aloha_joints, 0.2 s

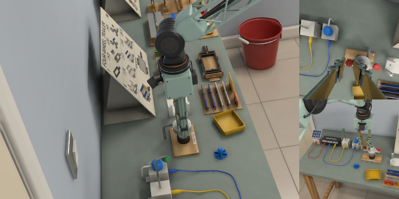R joints 12 59 64 0 57 166, 1005 -208 116, 0 0 -100, 3 -100 0, 29. Torso joints 165. Camera 1065 984 1196, 2 -78 -62, -99 8 -14
[0.211, 1.026, 1.119, 0.004, 1.000, 2.901, 0.16, 0.165]

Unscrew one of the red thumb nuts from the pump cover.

[0.209, 1.023, 1.126, -0.004, 0.991, 2.907, 0.00, 0.165]
